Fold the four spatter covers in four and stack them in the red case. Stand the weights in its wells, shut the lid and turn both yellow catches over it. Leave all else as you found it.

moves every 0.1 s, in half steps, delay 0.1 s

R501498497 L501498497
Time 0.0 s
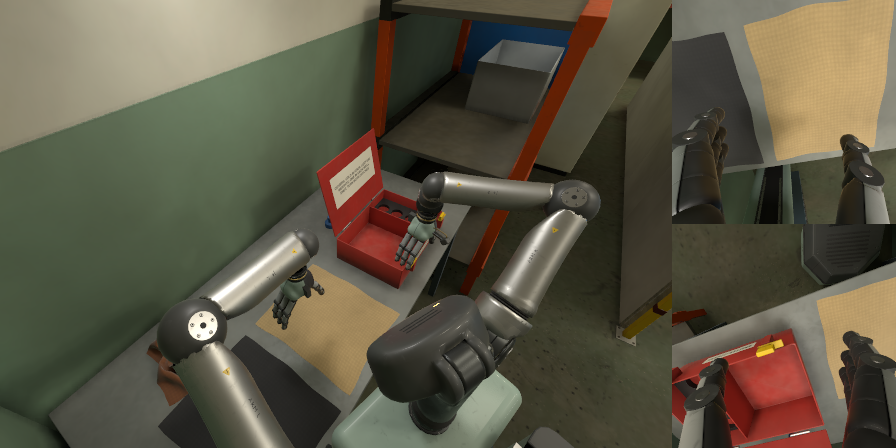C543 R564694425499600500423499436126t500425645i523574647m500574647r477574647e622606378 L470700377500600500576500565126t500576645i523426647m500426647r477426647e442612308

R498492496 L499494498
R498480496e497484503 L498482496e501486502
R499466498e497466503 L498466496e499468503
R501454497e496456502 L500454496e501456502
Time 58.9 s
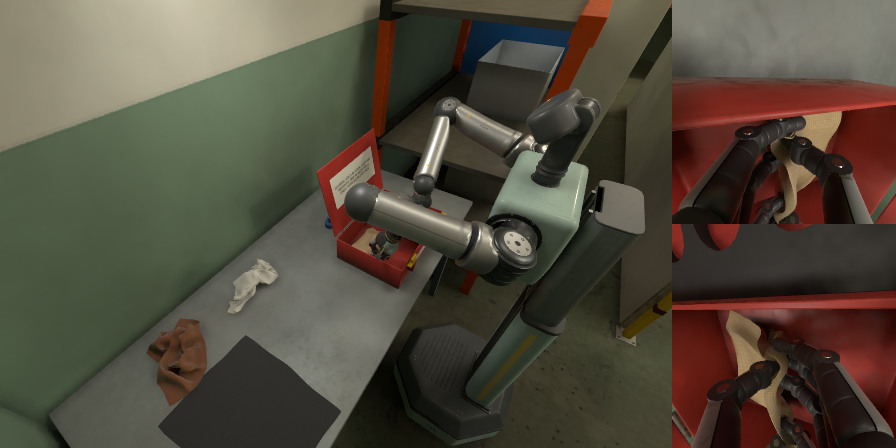C543 R556737484468593518577537447001t500488643i523496644m500507648r477495643e597619522 L537737456472593524424463553000t500505643i523513640m500490648r477504644e515623399

L503500497501498502500
hold
L502498499500500500500
hold
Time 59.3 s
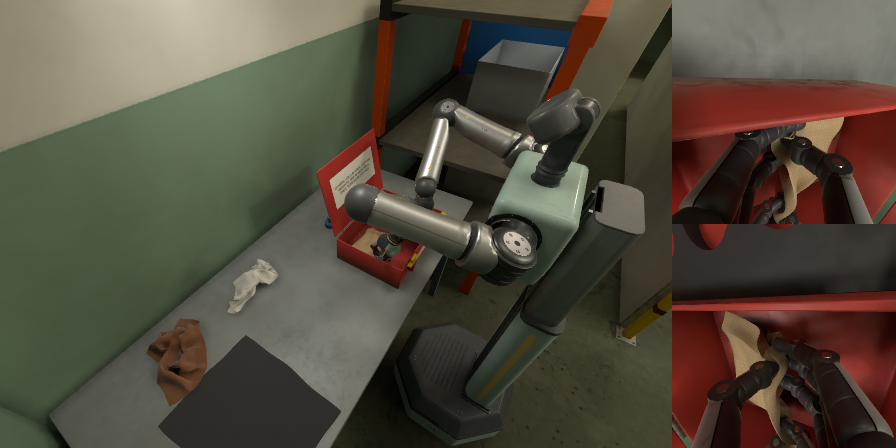C543 R557738484467593518576538448001t500488643i523496644m500507648r477495643e597619521 L537738456471593525424462553000t500505643i523513640m500490648r477504644e516623400

hold
hold
hold
R504502500 L503502497
R506504498500502500500 L507504495
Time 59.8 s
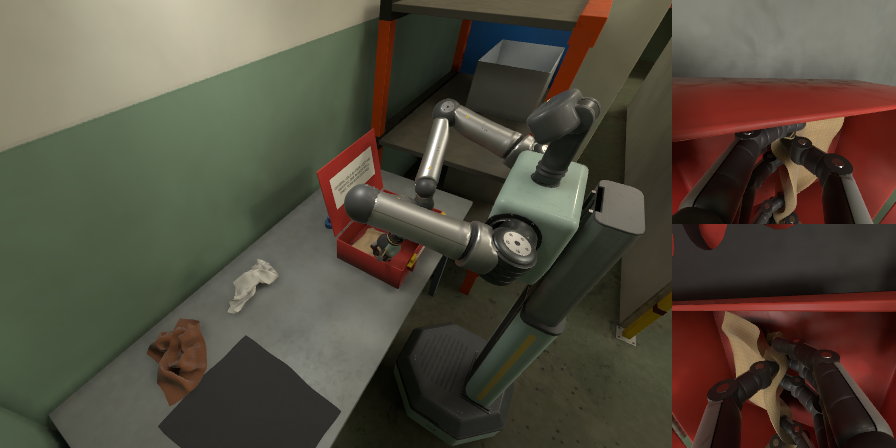C543 R557738484467593518576538448001t500488643i523496644m500507648r477495643e597619521 L537738456472593525424463553000t500505643i523513640m500490648r477504644e515623400

R507506497 L508506494
R509506496 L508506494
R509506496502500499500 L508506494498498501500
R509506496 L508506494
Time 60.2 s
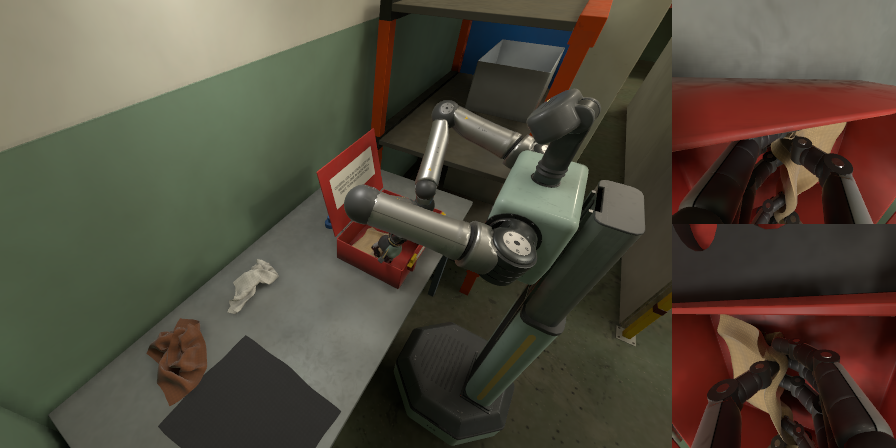C543 R558740483467593519576537447001t500488643i523496644m500507648r477495643e596621521 L539740455472593524424463553000t500505643i523513640m500490648r477504644e516625401

R509506496 L508506494
R509506496500502500500 L508508494
R509508496 L508508494
R510508498 L508506494
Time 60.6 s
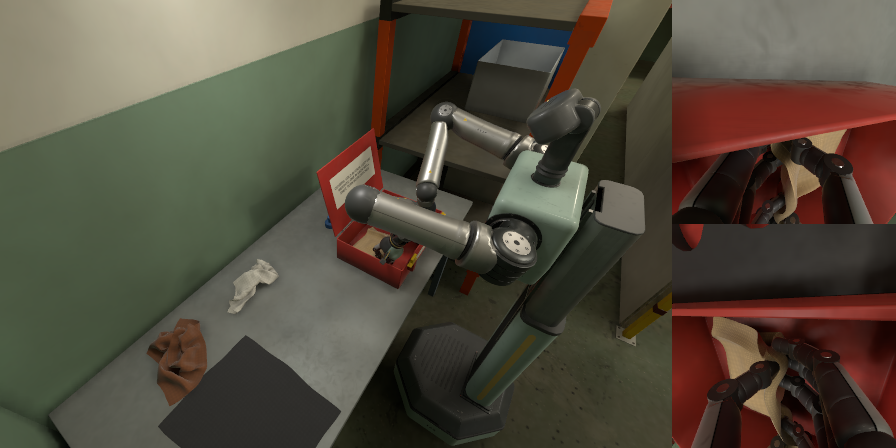C543 R559741482468593519576537447001t500488643i523496644m500507648r477495643e595622520 L540741454471593524424463553000t500505643i523513640m500490648r477504644e516626402

R510506498 L507504495
L505504496
R504500500
R504500500
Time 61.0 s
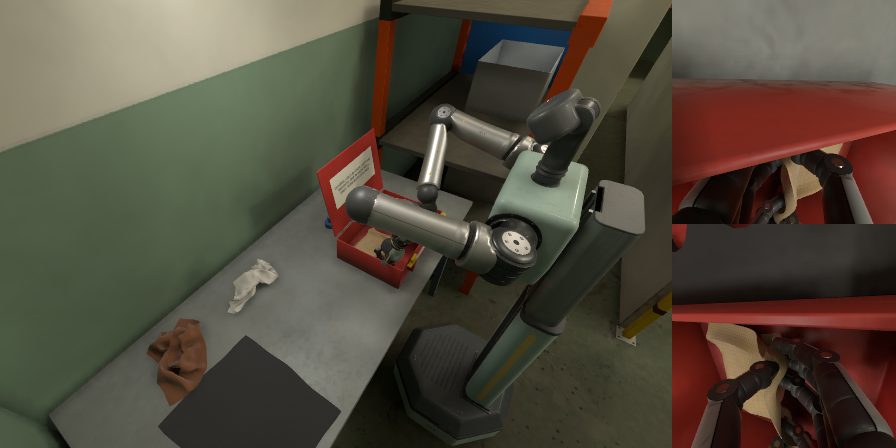C543 R561742482468593519576537447001t500488643i523496644m500507648r477495643e595623520 L541743453471593524424463553000t500505643i523513640m500490648r477504644e516627403

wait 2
Rt500520490i500492496m500484492r500494497 Lt500482489i500499501m500519492r500507496
Rt500510495i500503499m500494495r500504500 Lt500493495i500488504m500509495r500496499
Rt500495500i500515501m500509498r500515502 L504498498498500501500t500511501i500477506m500494498r500485502
R504498500499500498500t500485502i500528502m500517499r500528503 Lt500521502i500465506m500486498r500472502
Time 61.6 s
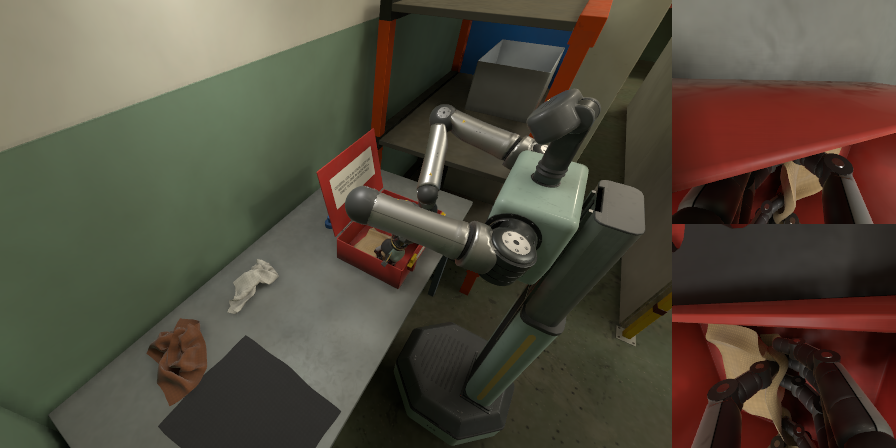C543 R561743482468593519576537447002t500489642i523501645m500509647r477500644e595623520 L541743453471593523424463553000t500506642i523505643m500489648r477500644e516627404

Rt500482503i500526502m500518500r500527502 L504498498t500524503m500484499r500473502
R504498498499500498500i500520501r500519501 L504498498499500498500t500518502i500480502m500487500r500482501
Rt500493501i500508500m500506500r500508500 Lt500508501m500494500
R502498499499500498500t500498500i500502500m500501500 L502498499m500499500r500498500
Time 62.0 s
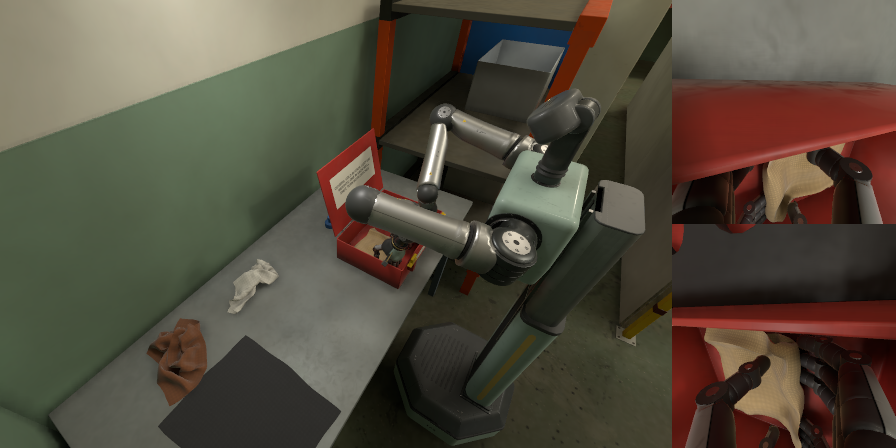C543 R561743482469593519577536447035t500473645i523526646m500526647r477525646e595623520 L542743453472593522424464554035t500527645i523476647m500474647r477475646e516627403

L504500498499498498500
R504500498
L504498498
R504498498499500498500
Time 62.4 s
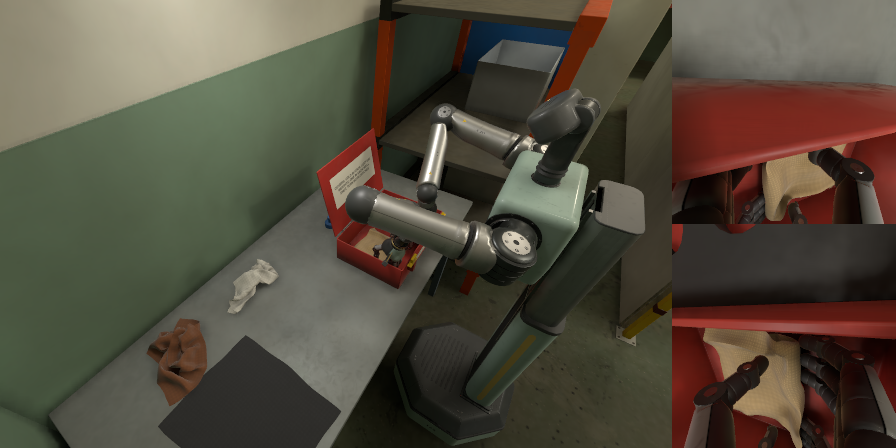C543 R562743482470594518577535447035t500473645i523526646m500525646r477525646e595623520 L542743453473594522423465553035t500527645i523475647m500475647r477475646e516627403

hold
hold
hold
R505500496497500497500 L505498496496500495500e498494496
R509500492493500490500 L510498493491502489500e499490494
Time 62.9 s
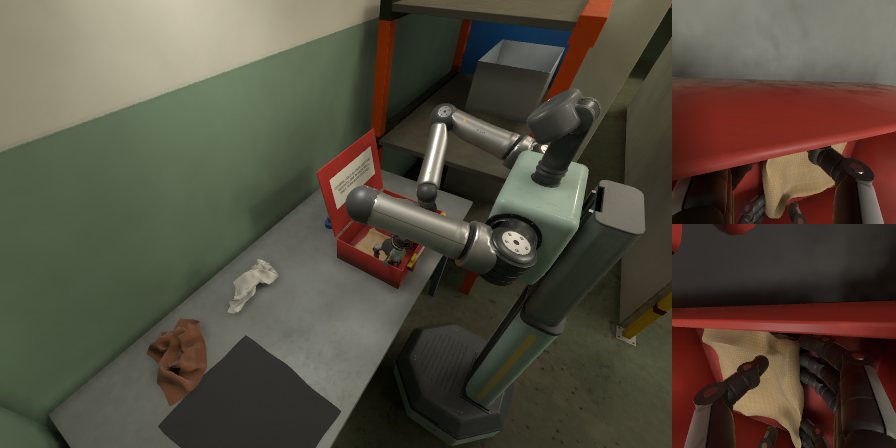C543 R562743481471594518577534446035t500473645i523525646m500525646r477525646e596623521 L542743453473594521423466553035t500527645i523475647m500475647r477475646e516626403

R513500490489500485500e511494511 L514498492488502483500
R516498487485500480500 L517500488487500479500
R518498486484500478500 L516498487484500478500
R518498486484500477500 L519496488484500477500
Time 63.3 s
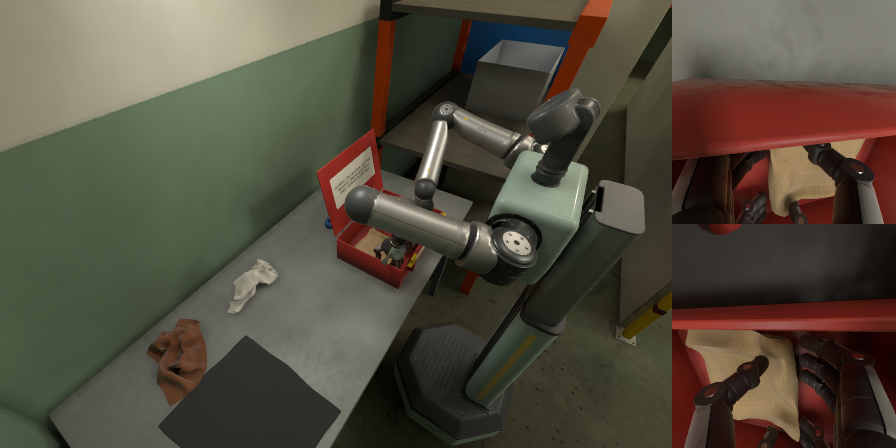C543 R565743479483598509581519444034t500473645i523525646m500525646r477525646e598622524 L545743450486598513419481556035t500527645i523475647m500475647r477475646e515625400

R516486491488500481500 L514484492487500479500
R509472496492500486500 L508472494490502487500
R506460498494500492500 L505460496494502492500
R504456498496500495500 L503456497496500495500
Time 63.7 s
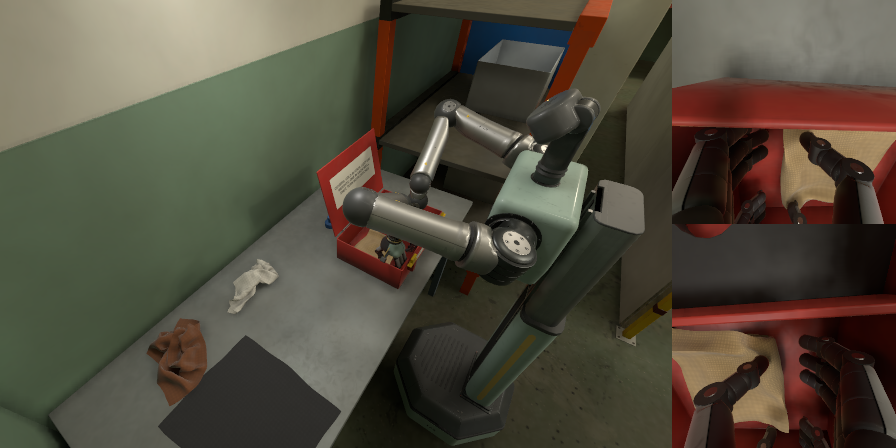C543 R567739477496600500582504443034t500473645i523525646m500525646r477525646e602619526 L548739449499600504418497558035t500527645i523475647m500475647r477475646e515622397

R501454502498500496500 L499454498497500497500
R498456505498500496500 L496454502497500497500
R496456506 L490454502
R495454509e514466498 L488456503
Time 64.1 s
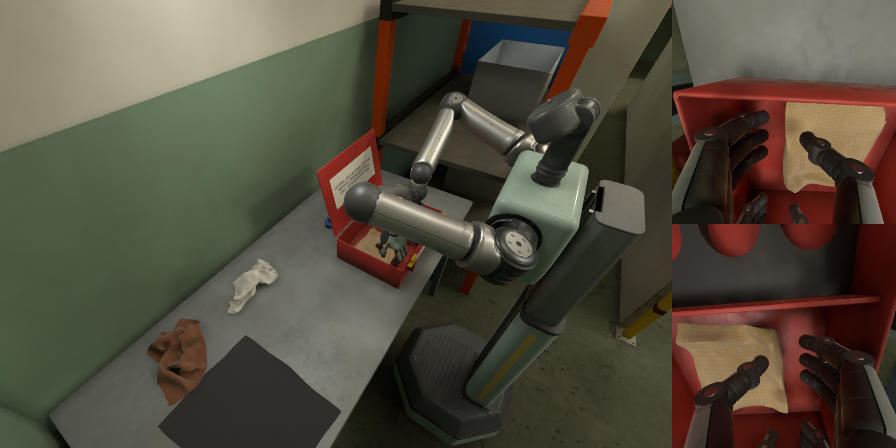C543 R567729478498600498582500443034t500473645i523525646m500525646r477525646e605613527 L547729449501600502418500558035t500527645i523475647m500475647r477475646e515616393

R496454510502500499500 L490456502498500501500
R496456510 L490454502e509466492
R496456510502500499500 L488456503
R494456511 L488456503
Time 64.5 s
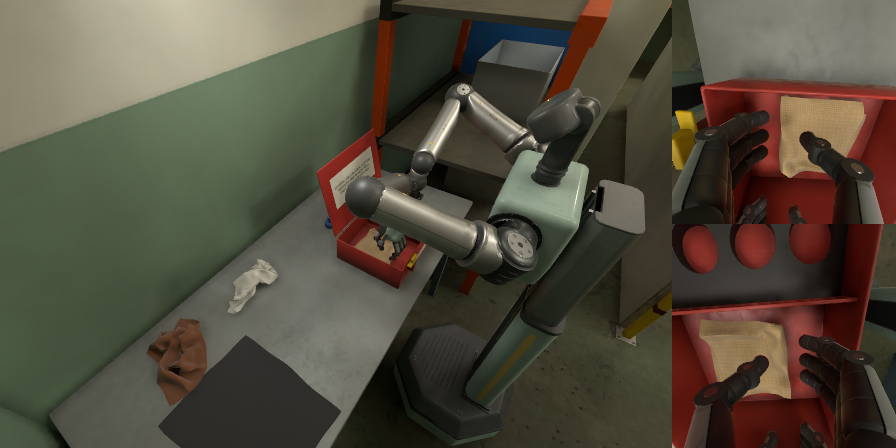C543 R566720480498600499582501443034t500473645i523525646m500525646r477525646e609606527 L544719449501600501418501558035t500527645i523475647m500475647r477475646e517609390

R493456509 L490456502498500501500
R493454509501500497500 L487456501
R496456510 L488456503
R496456510502500499500 L490454502499500503500
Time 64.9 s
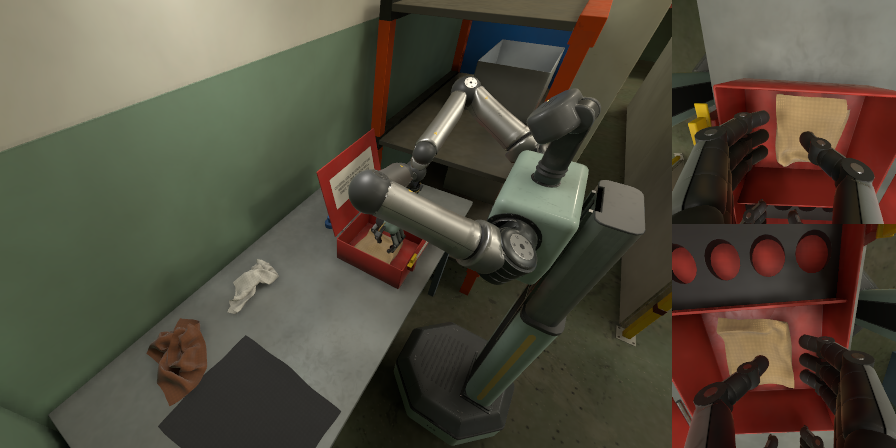C543 R564710482499600499582500443034t500473645i523525646m500525646r477525646e613600527 L541710450501600500418501558035t500527645i523475647m500475647r477475646e518603387

R495458509 L492458501
R495462509 L492462501
R497470508e510480493 L492470501
R498478505 L494478501
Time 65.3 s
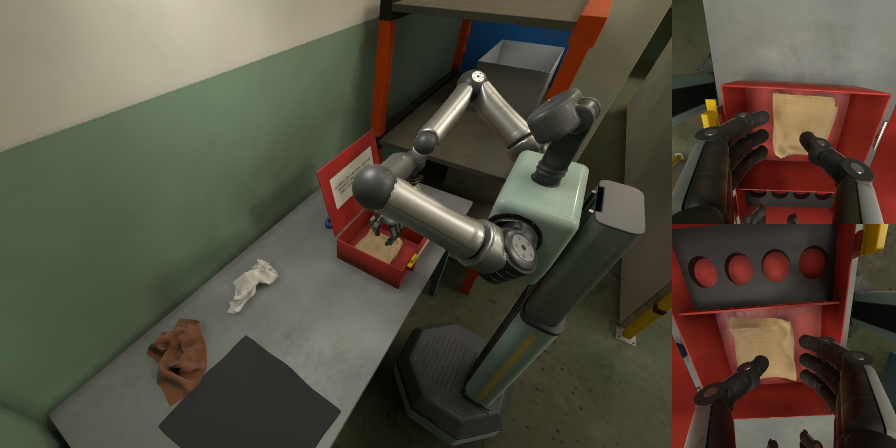C543 R563701485499600500582500443034t500473645i523525646m500525646r477525646e616595527 L539701451500600500418500558035t500527645i523475647m500475647r477475646e520599385

L498488501
R502496499 L502494499
hold
hold
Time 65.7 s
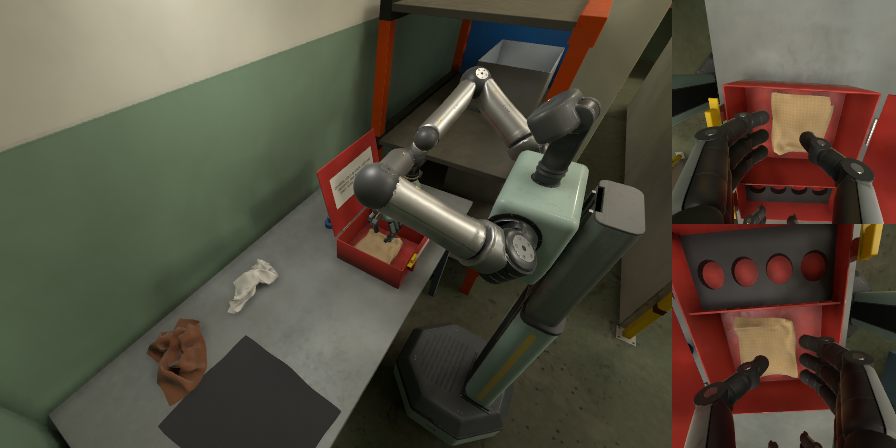C543 R562699485500600500582500443034t500473645i523525646m500525646r477525646e617594526 L538699451500600500418500558035t500527645i523475647m500475647r477475646e520598385

hold
B501504502
B504512507
B506521512
R494498492502500499500 B508529516
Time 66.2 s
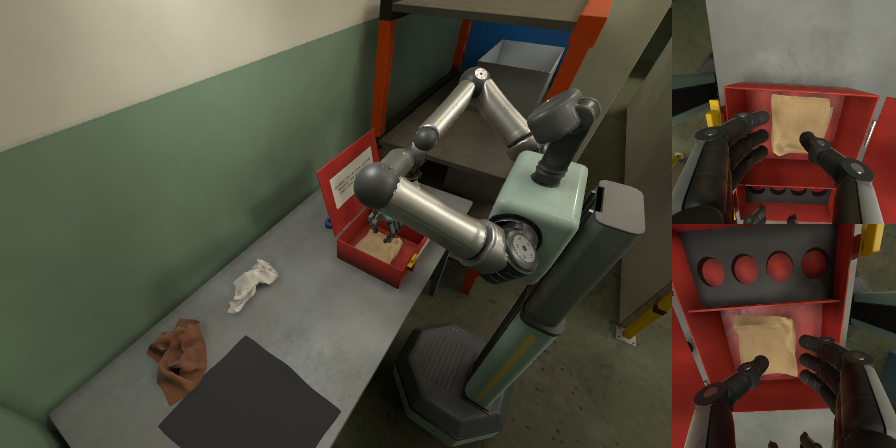C543 R560699483499600499583500444034t500473645i523525646m500525646r477525646e610594523 L536699448500600499418500557035t500527645i523475647m500475647r477475646e517598379

B511537520
R499498494 L499500494500500500500 B513544524
B514551527
B515556530
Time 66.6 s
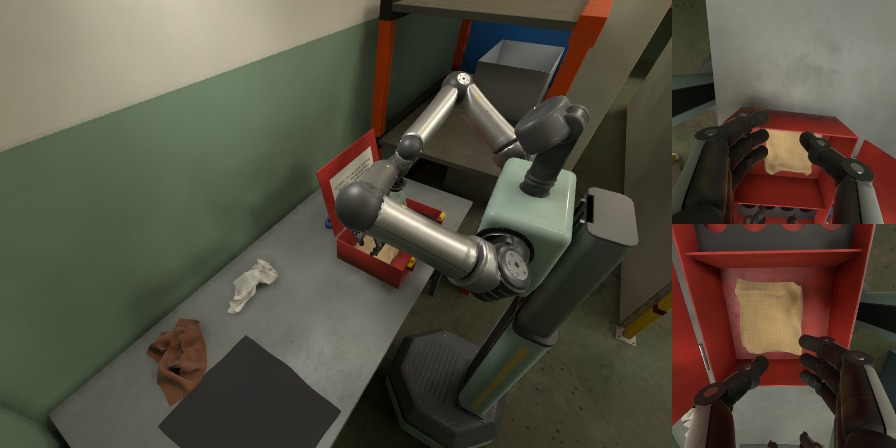C543 R541699465500600500586500450034t500473645i523525646m500525646r477525646e588594507 L519699429500600499414500551035t500527645i523475647m500475647r477475646e504599358

B517560533
R500498496 B517563535
B517565536
B518566536
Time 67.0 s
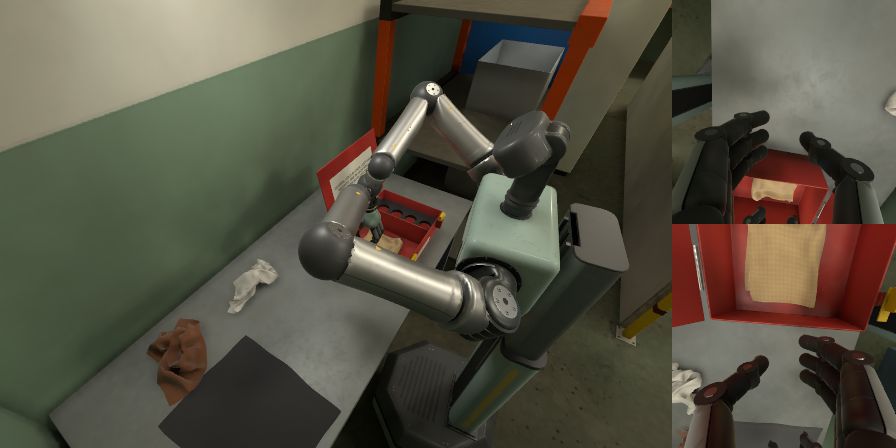C543 R514699436500600500591500459034t500473645i523525646m500525646r477525646e556594482 L497699397500600499409500542035t500527645i523475647m500475647r477475646e489598325

B518567537
L502498499 B518566536
B517563534
B517560533
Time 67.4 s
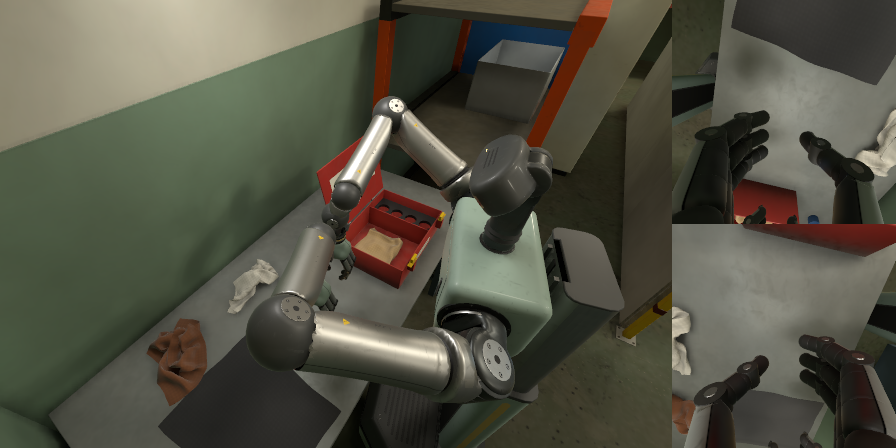C543 R490699401500600500595500469034t500473645i523525646m500525646r477525646e526594452 L476699361500600500405500532035t500527645i523475647m500475647r477475646e477598288

B515555530
B514550527
B512544524
B510536520
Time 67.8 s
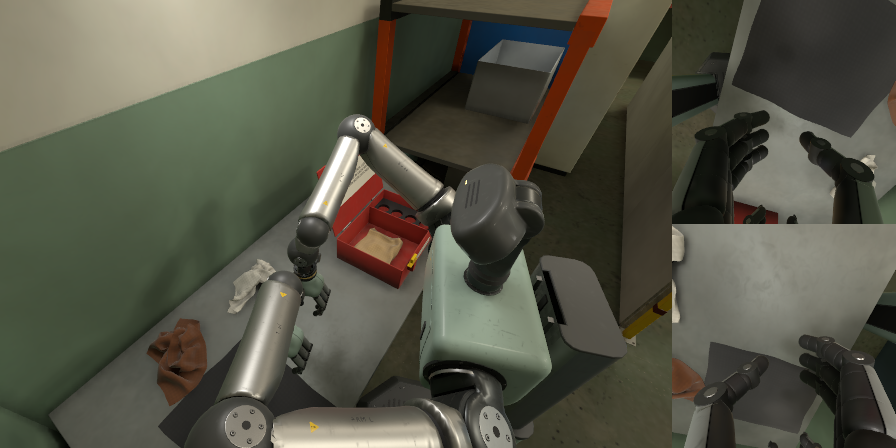C543 R472699371500600500597500478034t500473645i523525646m500525646r477525646e506594427 L463699330500600500403500523035t500527645i523475647m500475647r477475646e470598259

B508528516
B506521512
B504513507
hold
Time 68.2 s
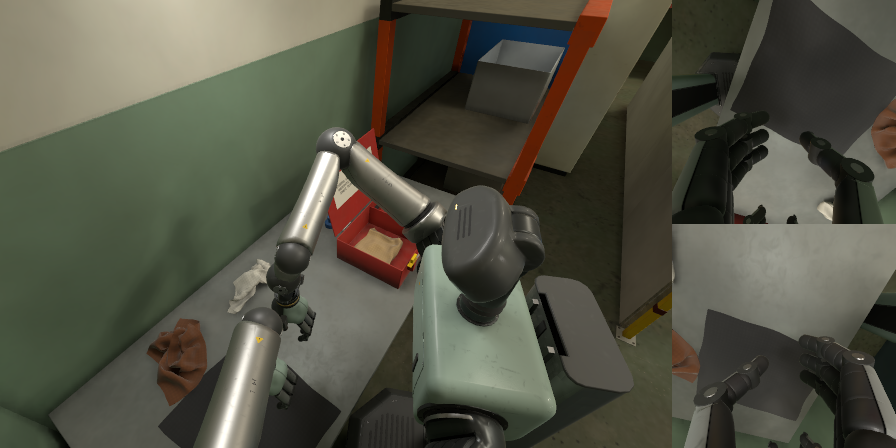C543 R465699356500600500598500482034t500473645i523525646m500525646r477525646e498594415 L457699314500600500402500519035t500527645i523475647m500475647r477475646e468598247

hold
hold
hold
hold
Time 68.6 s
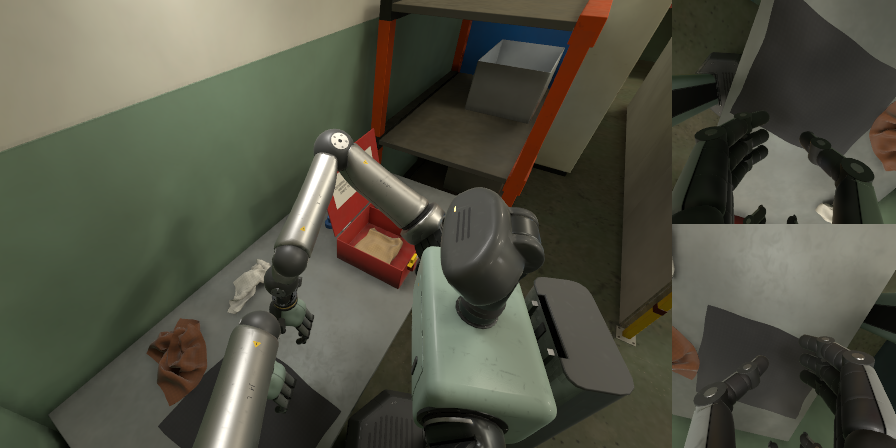C543 R465699356500600500598500482034t500473645i523525646m500525646r477525646e497594415 L457699314500600499402500519035t500527645i523475647m500475647r477475646e468598247

R497502493500504500500t500499500i500501500m500501500r500501500 L489502489500504500500t500501500i500499500m500499500r500499500
R494504492500508500500t500495500i500504500m500505500r500505500 L475504482500508500500t500504500i500496500m500496500r500496500
R493508488500512500500t500492500i500508500m500508500r500508500 L461508475500512500500t500508500i500492500m500492500r500492500
R489510485500516500500t500489500i500511500m500511500r500511500 L450510469500516500500t500510500i500489500m500489500r500490500
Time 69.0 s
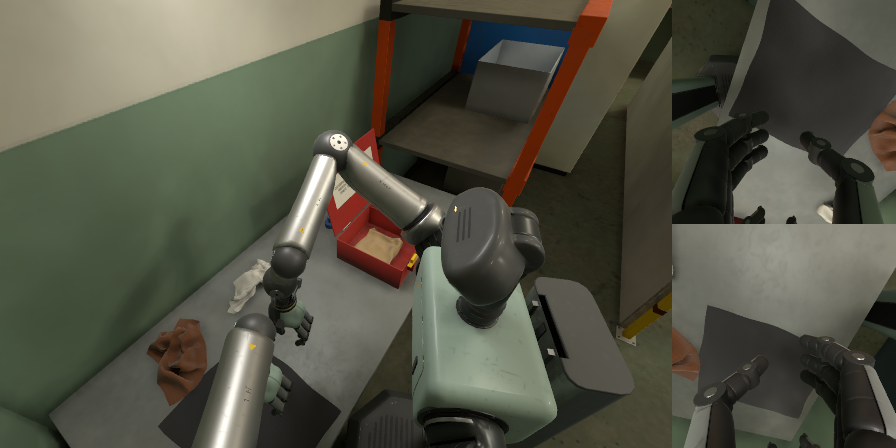C543 R464700354500600500598500478039t500471645i523527646m500527647r477527646e496595413 L453700312500600499403501523038t500529645i523473647m500473647r477473646e468599245

R486510482500518500500t500490500i500509500m500509500r500509500 L441512464501518502500t500510500i500490500m500490500r500490500
R485512480500520500500i500506500 L435512460501520502500
R485512480500520500500 L434514458500520500500
R485512480501520502500 L436512462500520500500r500499500
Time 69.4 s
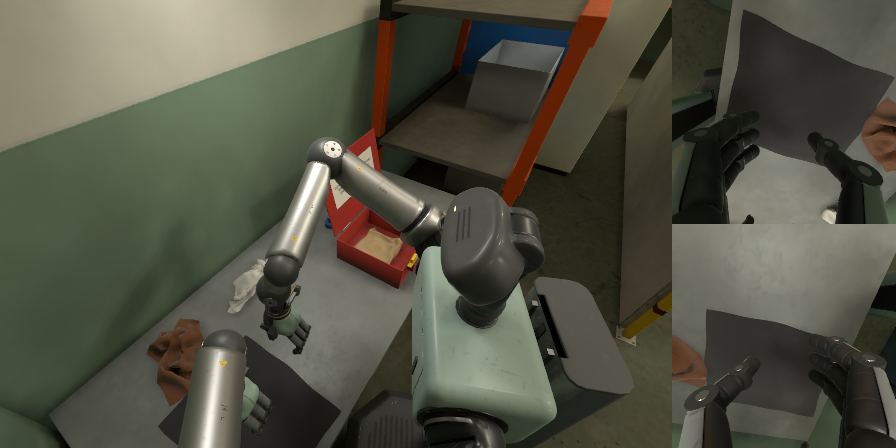C543 R461703350500600500593500464058t500462645i523537646m500537647r477537646e492598409 L440703303500600500407500536058t500538645i523463647m500463647r477463646e468602241

R485514480501520502500 L436512462501520502500e497506499
R486512482500520500500 L436512462501520502500e493516499
R488510483498520501500 L441510464501518502500e488528497
R488510483498518501500 L447510466501516502500
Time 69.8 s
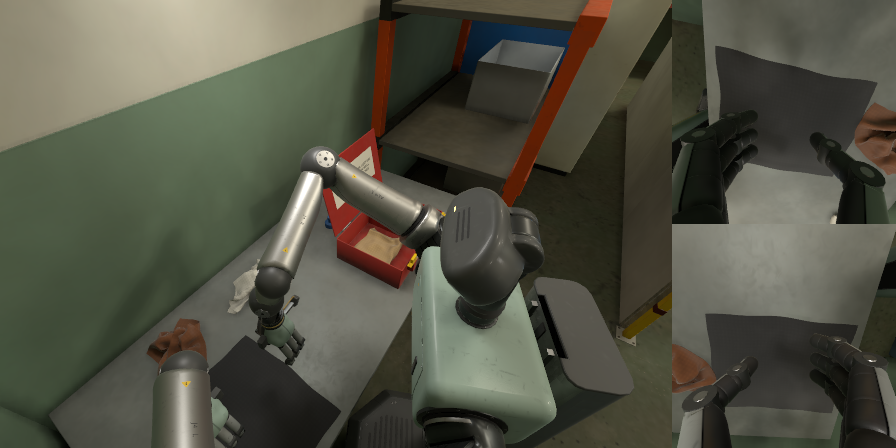C543 R457706346500600501587500451059t500460645i523537646m500537647r477537646e489602405 L425706295501600500413500550060t500539645i523462647m500462647r477462646e467606239

R490508487500514500500 L458508472501514502500
R496506491500510500500 L471506482498510501500
L486502493
R503500501 L497498499
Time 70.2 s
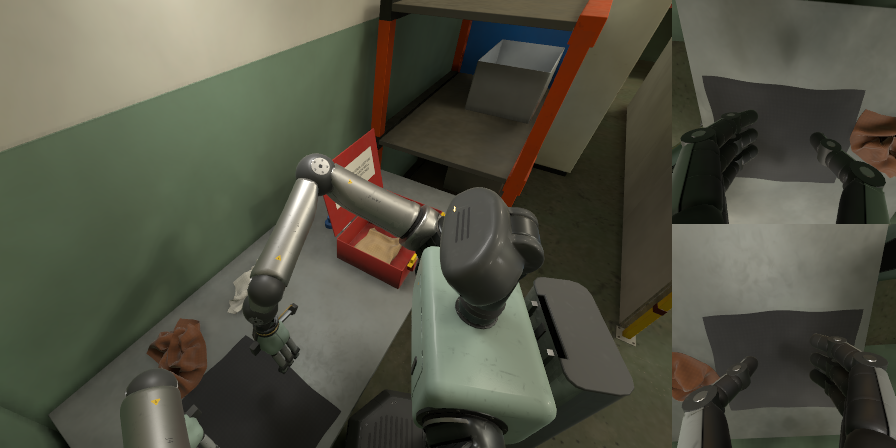C543 R455708343500600500582500442059t500460645i523537646m500537647r477537646e487603403 L416708289500600500418500558060t500539645i523462647m500462647r477462646e466607240

L503498501501500502500
hold
hold
R501508502 L503508501
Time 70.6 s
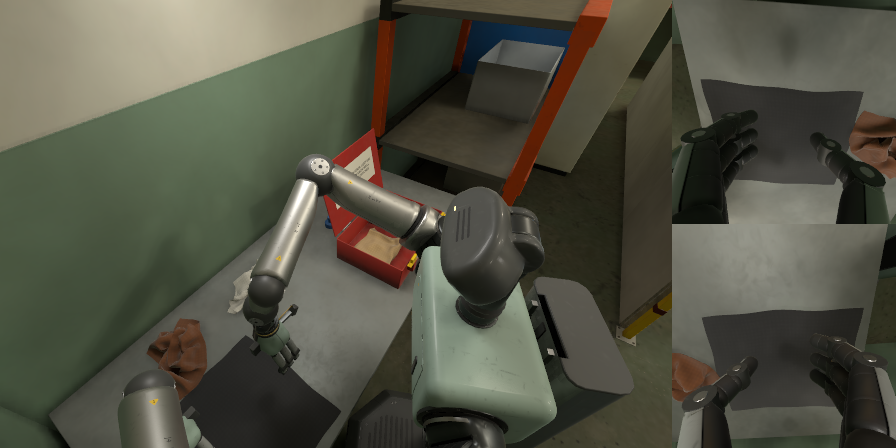C543 R455708343500600500582500442059t500460645i523537646m500537647r477537646e487603403 L416708289500600500418500558060t500539645i523462647m500462647r477462646e466607240

R502520504 L505518502
R502532504 L504530500499500498500e489528505
R501540502 L503540501e486542502
R501546502 L504548500e484542504
